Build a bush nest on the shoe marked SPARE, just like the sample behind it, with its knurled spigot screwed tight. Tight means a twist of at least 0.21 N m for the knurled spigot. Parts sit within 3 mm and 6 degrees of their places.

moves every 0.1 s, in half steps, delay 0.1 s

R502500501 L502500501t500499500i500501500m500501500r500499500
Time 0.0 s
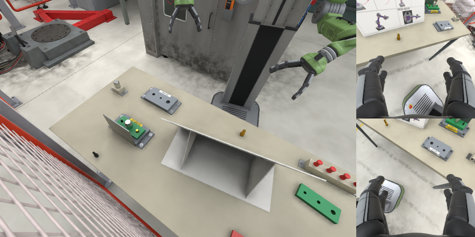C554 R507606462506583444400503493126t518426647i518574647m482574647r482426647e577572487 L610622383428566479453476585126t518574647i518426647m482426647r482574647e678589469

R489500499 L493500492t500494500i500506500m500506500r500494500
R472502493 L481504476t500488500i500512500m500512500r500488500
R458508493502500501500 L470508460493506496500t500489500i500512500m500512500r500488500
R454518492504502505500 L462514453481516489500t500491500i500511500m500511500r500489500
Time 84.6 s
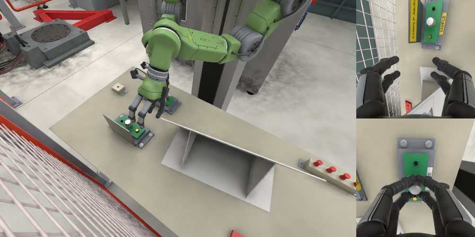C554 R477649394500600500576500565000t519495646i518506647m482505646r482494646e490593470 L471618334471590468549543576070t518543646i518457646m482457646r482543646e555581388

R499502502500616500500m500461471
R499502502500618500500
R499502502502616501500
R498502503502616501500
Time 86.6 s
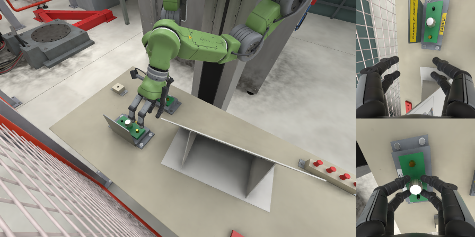C554 R476649394500600500442500419021t519482647i518519647m482518646r482482646e490598469 L471618334471590468549543576070t518543646i518457646m482457646r482543646e555581388

R502498501500388500500
R502498501500384500500i500499500
R501500503500384500500
R500500500500384500500
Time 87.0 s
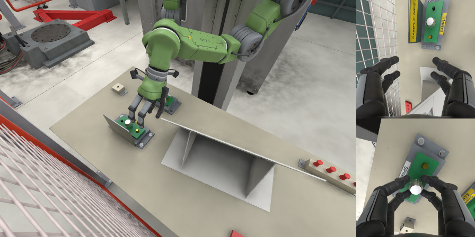C554 R476649394500600500509500400020t519482647i518518647m482518646r482482647e490597469 L471618334471590468549543576070t518543646i518457646m482457646r482543646e555581388

R500500500500384500500
R502500501500382500500
R501498503500384500500
R501500503500384500500
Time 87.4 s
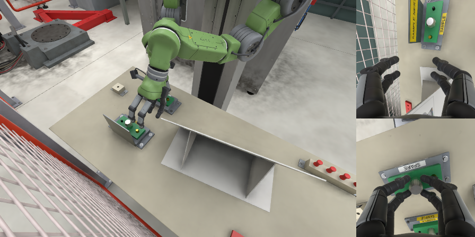C554 R476649394500600500580500440019t519482647i518518647m482518646r482483647e490595469 L471618334471590468549543576070t518543646i518457646m482457646r482543646e555581388

R502500501500384500500
R502500501500384500500
R502498501500384500500
R500498500500384500500
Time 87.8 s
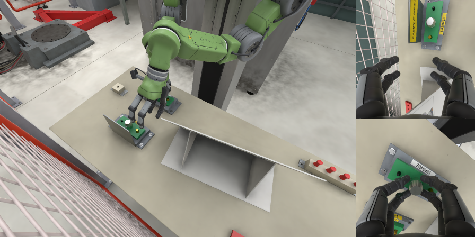C554 R476649394500600500596500529019t519482647i518518647m482518646r482483647e490594469 L471618334471590468549543576070t518543646i518457646m482457646r482543646e555581388

R502500501500384500500
R502500501500384500500
R501498503500384500500
R501498503500384500500
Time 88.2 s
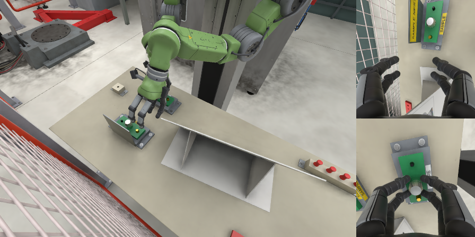C554 R476649394500600500552500586019t519482647i518518647m482518646r482483647e490592469 L471618334471590468549543576070t518543646i518457646m482457646r482543646e555581388

R500498500498384499500
R502500501498384499500
R502500501500384500500
R501500503500384500500
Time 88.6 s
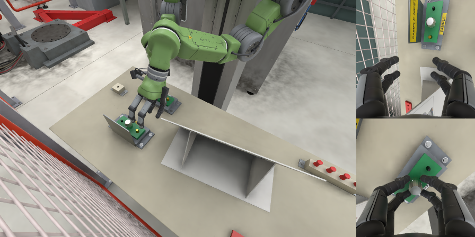C554 R476649394501600500471500596019t519482647i518518647m482518646r482483647e490591469 L471618334471590468549543576070t518543646i518457646m482457646r482543646e555581388

R500498500500384500500
R502498501498384499500
R502500501498384499500
R499500502499384502500t500503500i500497500m500498500r500503500
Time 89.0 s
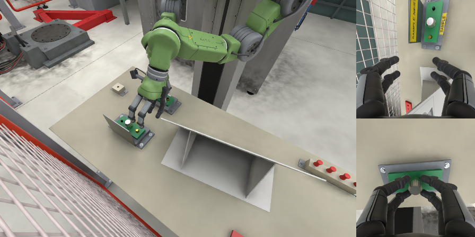C554 R476649394501600500410500543019t519482647i518518647m482518646r482483647e490588469 L471618334471590468549543576070t518543646i518457646m482457646r482543646e555581388

R501500503500384500500t500505500i500495500m500495500r500505500
R502498501500392500500t500505500i500495500r500505500
R502498501500430500500t500505500i500495500m500495500r500505500
R502500501500472500500t500505500i500495500m500495500r500505500
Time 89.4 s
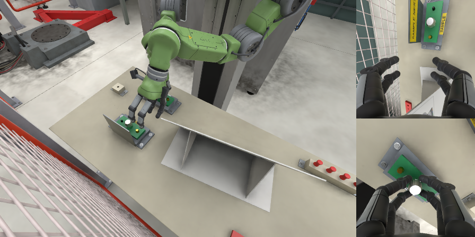C554 R476649394500600500406500467010t519487647i518513647m482513646r482487647e490586470 L471618334471590468549543576070t518543646i518457646m482457646r482543646e555581388

Rt500505500i500495500m500495500r500505500
Rt500499500i500499500m500495500r500505500
R499500502500508500500m500495500r500501500
R499500502500544500500t500501499i500498499m500497499r500502499
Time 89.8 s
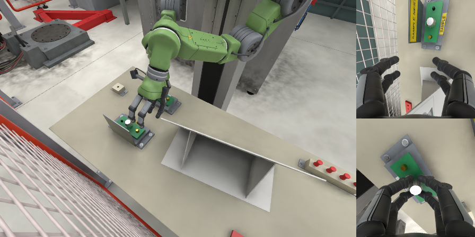C554 R476649394500600501408500462006t519489647i518511647m482509647r482491647e490587469 L471618334471590468549543576070t518543646i518457646m482457646r482543646e555581388

R502500501500584500500t500514495i500483492m500486493r500516492
R502500501500606500500t500524488i500469482m500472482r500530482
R502498501500610500500t499529483i500462473m500463473r500538473
R502498501499610502500
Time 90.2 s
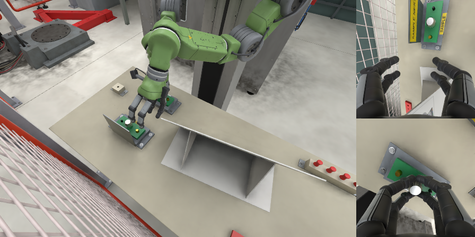C554 R476649394501600501404500530000t520496645i518507645m482505645r482494646e490588469 L471618334471590468549543576070t518543646i518457646m482457646r482543646e555581388

R502498501499610502500m500466475
R502498501500610500500i500463474m500466475
R500498500500610500500
R500498500500610500500
